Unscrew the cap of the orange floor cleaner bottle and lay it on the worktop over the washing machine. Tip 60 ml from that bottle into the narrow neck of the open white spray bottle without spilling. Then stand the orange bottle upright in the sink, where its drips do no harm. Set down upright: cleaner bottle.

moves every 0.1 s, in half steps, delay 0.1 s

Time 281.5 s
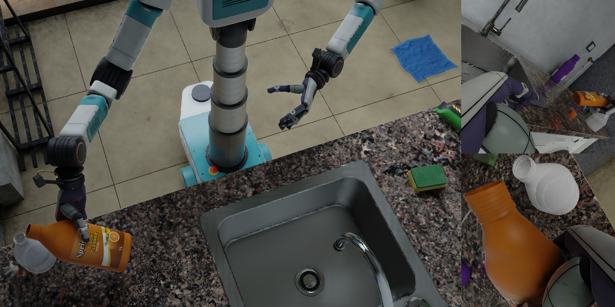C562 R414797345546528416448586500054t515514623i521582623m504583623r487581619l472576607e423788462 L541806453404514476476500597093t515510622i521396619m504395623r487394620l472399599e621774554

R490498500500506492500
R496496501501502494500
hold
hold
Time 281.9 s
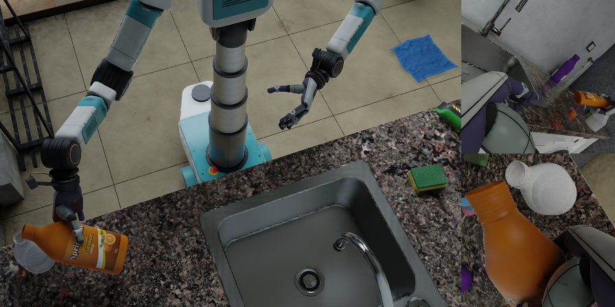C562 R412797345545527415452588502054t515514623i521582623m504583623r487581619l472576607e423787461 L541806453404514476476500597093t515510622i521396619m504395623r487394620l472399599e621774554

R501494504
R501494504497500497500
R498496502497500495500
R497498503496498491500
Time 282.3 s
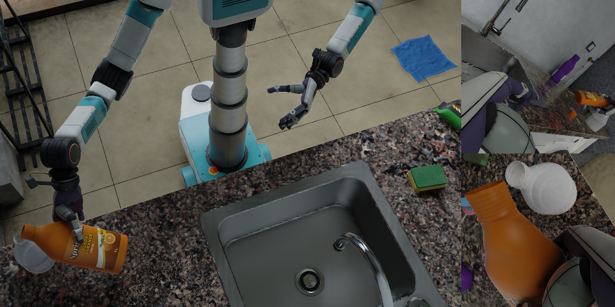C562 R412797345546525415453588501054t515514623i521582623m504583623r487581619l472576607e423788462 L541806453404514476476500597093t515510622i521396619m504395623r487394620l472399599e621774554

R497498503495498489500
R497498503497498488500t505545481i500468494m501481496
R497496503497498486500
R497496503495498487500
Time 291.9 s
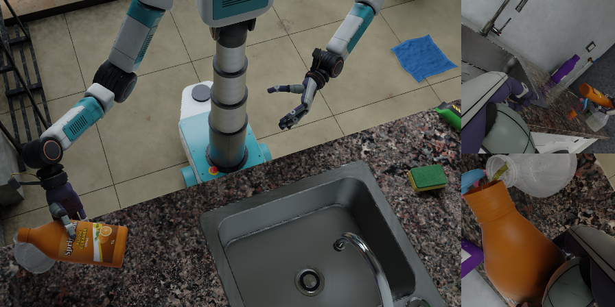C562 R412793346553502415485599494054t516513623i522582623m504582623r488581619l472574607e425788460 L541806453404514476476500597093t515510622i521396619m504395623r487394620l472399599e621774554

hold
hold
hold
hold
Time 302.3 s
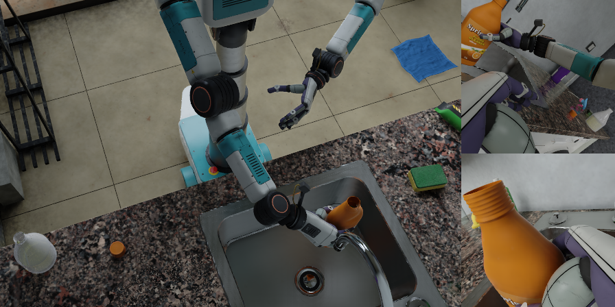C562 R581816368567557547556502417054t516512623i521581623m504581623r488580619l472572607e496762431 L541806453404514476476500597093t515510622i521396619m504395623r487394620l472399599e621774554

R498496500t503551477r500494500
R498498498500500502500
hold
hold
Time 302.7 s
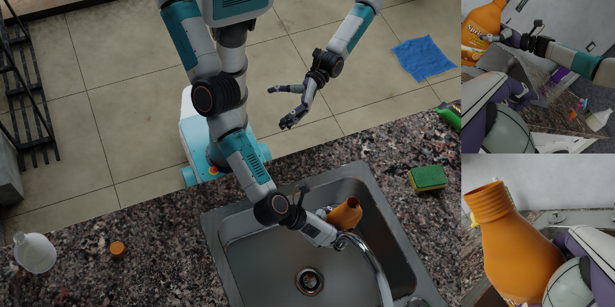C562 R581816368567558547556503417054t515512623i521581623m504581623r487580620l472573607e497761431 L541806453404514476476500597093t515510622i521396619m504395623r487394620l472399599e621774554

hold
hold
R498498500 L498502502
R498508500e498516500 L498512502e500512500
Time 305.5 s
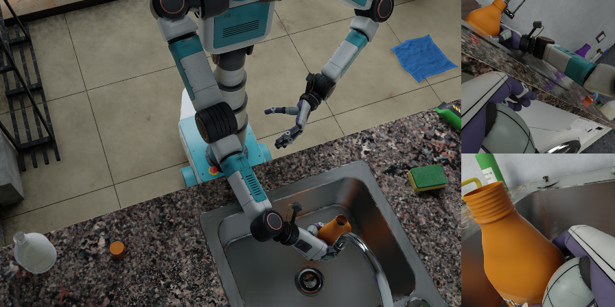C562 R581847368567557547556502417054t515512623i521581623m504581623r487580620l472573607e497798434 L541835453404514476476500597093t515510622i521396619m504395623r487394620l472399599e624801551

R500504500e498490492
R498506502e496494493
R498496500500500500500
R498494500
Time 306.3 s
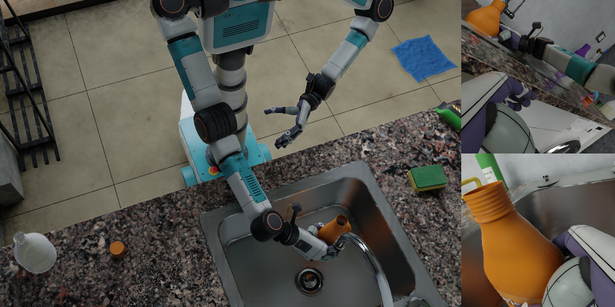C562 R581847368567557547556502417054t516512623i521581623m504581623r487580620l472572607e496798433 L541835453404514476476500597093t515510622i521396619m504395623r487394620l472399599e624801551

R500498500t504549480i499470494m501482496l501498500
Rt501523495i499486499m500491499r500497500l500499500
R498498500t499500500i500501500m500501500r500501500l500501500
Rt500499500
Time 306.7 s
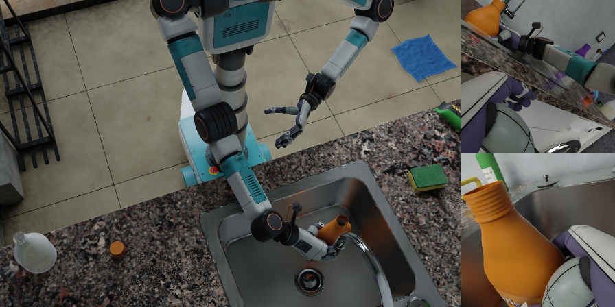C562 R581847368568557547556502417057t515510623i521582623m503582624r487581620l472573607e496797433 L541835454404514476476500597093t515510622i521396619m504395623r487394620l472399599e623801551

Rm500501500r500501500l500501500
Rt500501500i500501500m500501500r500501500l500501500
Rt500500499i500501500m500502500r500502500l500502500
Rt500497499i500505500m500505500r500506500l501505499
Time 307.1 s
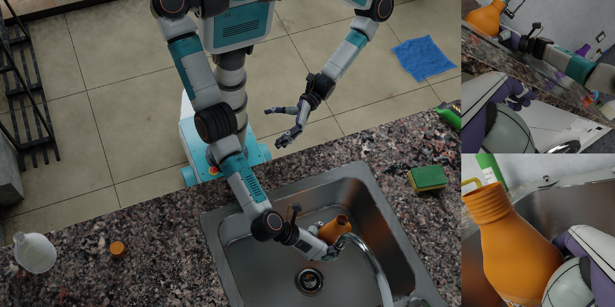C562 R581847368568557547556502417060t515509623i521584623m503584624r487582620l471574607e496797433 L541835454404514476476500597093t515510622i521396619m504395623r487394620l472399599e623801551

Rt500495498i500509499m500508499r500509500l501510498
Rt500493499i500510499m500510500r500511500l501513497
Rt500494500i500510498m501510500r500511500l500513497
Rt500493500i500510497m501510500r500511500l500511496
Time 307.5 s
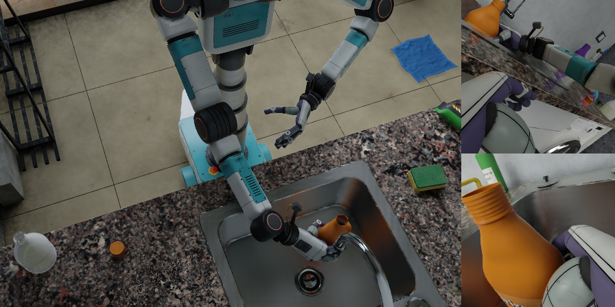C562 R581847368568557547556502417077t515502622i521594622m504594623r487593620l472587605e496797433 L541835454404514476476500597093t515510622i521396619m504395623r487394620l472399599e624801551

Rt500492500i500509497m500511499l499511495
Rt500491500r501506500l500509496
Rt500492500m500505500l500508496
hold
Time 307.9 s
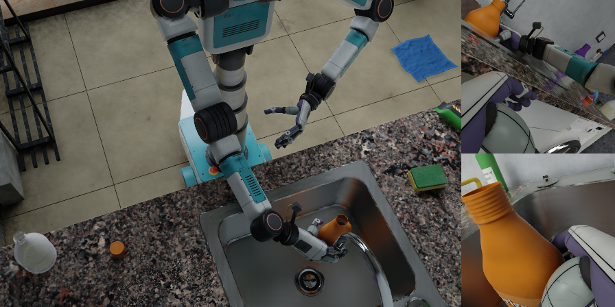C562 R581847368568557547556502417093t515493622i521603619m504605623r488602620l472599600e496797433 L541835454404514476476500597093t515510622i521396619m504395623r487394620l472399599e624801551

Rr500503500
hold
hold
hold
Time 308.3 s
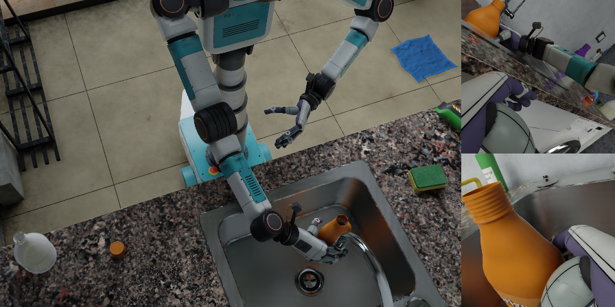C562 R581847368567557547556502417093t515490622i521603619m504605623r488605620l472601598e496797433 L541835454404514476476500597093t515510622i521396619m504395623r487394620l472399599e623801551

hold
hold
hold
hold
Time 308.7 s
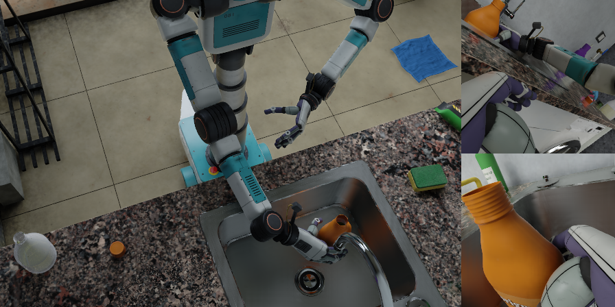C562 R581847368567557547556502417093t515490622i521603619m504605623r488605620l472601598e496797433 L541835454404514476476500597093t515510622i521396619m504395623r487394620l472399599e623801551

hold
hold
hold
hold
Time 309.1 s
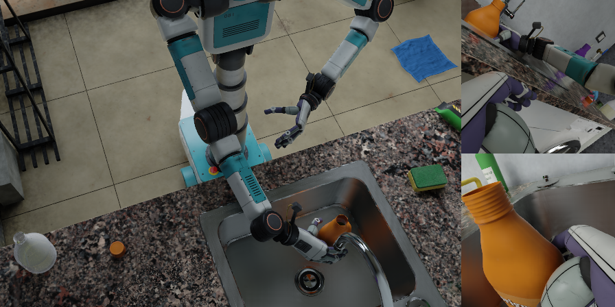C562 R581847368567557547556502417093t515490622i521603619m504605623r488605620l472601598e496797433 L541835454404514476476500597093t515510622i521396619m504395623r487394620l472399599e623801551

hold
hold
hold
R493486497
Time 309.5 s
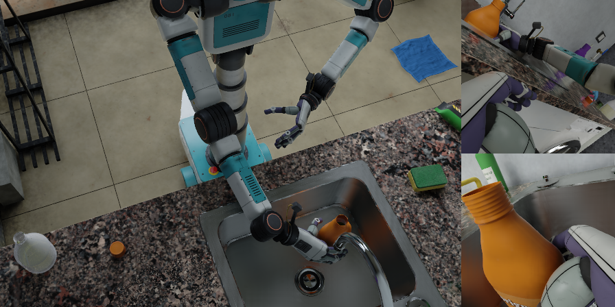C562 R581847368567557547556502417093t515490622i521603619m504605623r488605620l472601598e496797433 L541835454404514476476500597093t515510622i521396619m504395623r487394620l472399599e623801551

R488468492
R477446491
R469426489
R460414495
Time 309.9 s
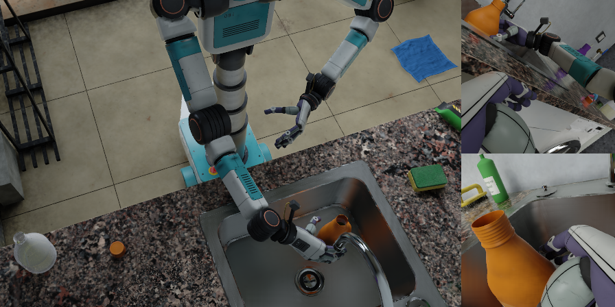C562 R577836366567557546556502417093t515490622i521603619m504605623r488605620l472601598e490802434 L541835454404514476476500597093t515510622i521396619m504395623r487394620l472399599e624801551

R457408502
R455408508e441514493
R452408515e427502484
R451410519e429496483
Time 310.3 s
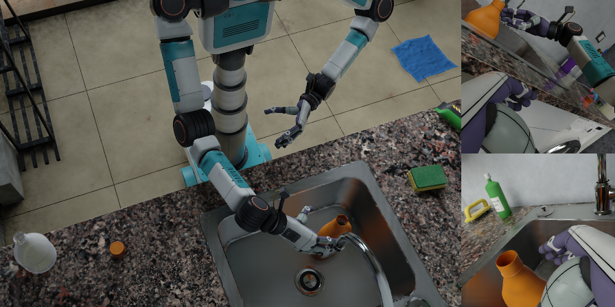C562 R567817367567558546555502417093t515490622i521603619m504605623r488605620l472601598e476806432 L541835454404514476476500597093t515510622i521396619m504395623r487394620l472399599e624801551

R453410521e444494486
R459420520
R464430514
R470444511
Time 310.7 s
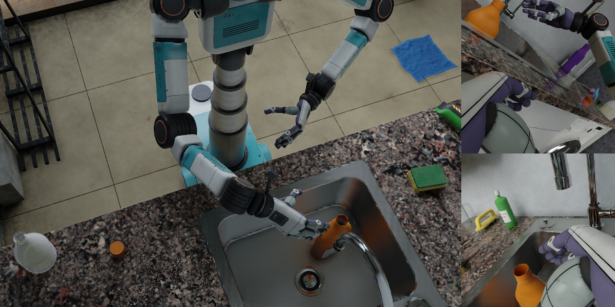C562 R557798371568557546555502417093t515490622i521603619m504605623r488605620l472601598e466804430 L541835454404514476476500597093t515510622i521396619m504395623r487394620l472399599e624801551

R477456509
R487474505
hold
hold
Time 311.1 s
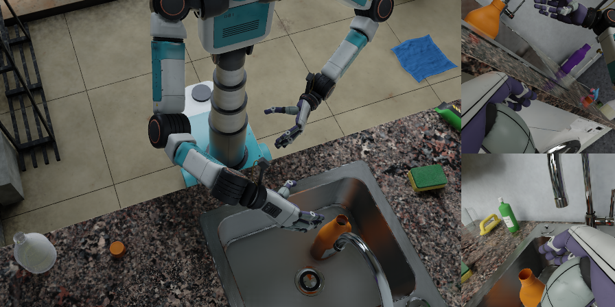C562 R554793372567557546556502417093t515490622i521603619m504605623r488605620l472601598e464803429 L541835454404514476476500597093t515510622i521396619m504395623r487394620l472399599e624801551

hold
hold
hold
hold
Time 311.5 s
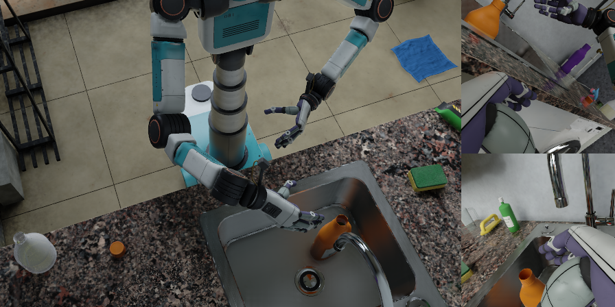C562 R554793372567557547556502417093t515490622i521603619m504605623r488605620l472601598e464803429 L541835454404514476476500597093t515510622i521396619m504395623r487394620l472399599e624801551

hold
hold
hold
hold
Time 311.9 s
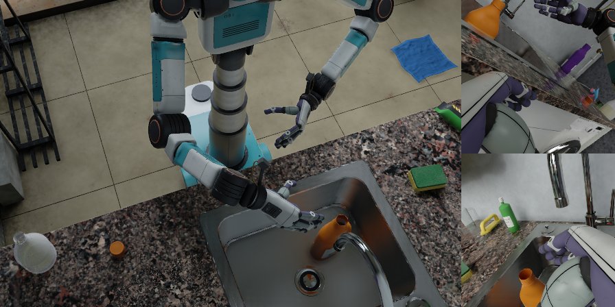C562 R554793372567557547556502417093t515490622i521603619m504605623r488605620l472601598e464803429 L541835454404514476476500597093t515510622i521396619m504395623r487394620l472399599e624801551

hold
hold
hold
hold
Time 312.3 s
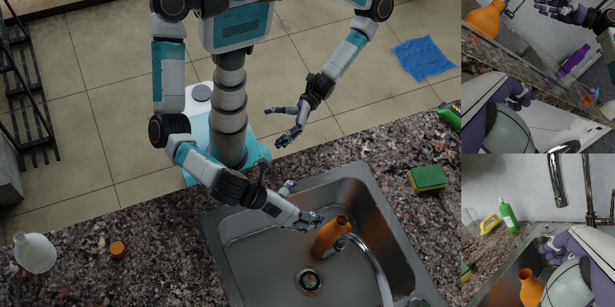C562 R555793372567557547556502417093t515490622i521603619m504605623r488605620l472601598e464803429 L541835454404514476476500597093t515510622i521396619m504395623r487394620l472399599e624801551

hold
hold
hold
hold
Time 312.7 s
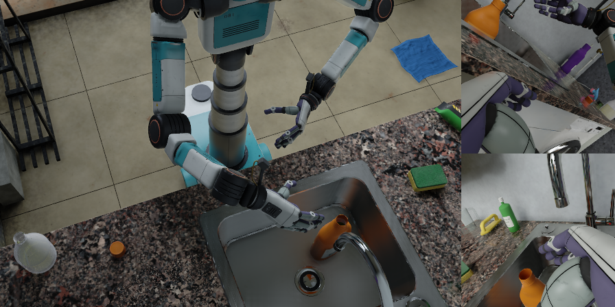C562 R555793372567557547556502417093t515490622i521603619m504605623r488605620l472601598e464803429 L541835454404514476476500597093t515510622i521396619m504395623r487394620l472399599e624801551

done
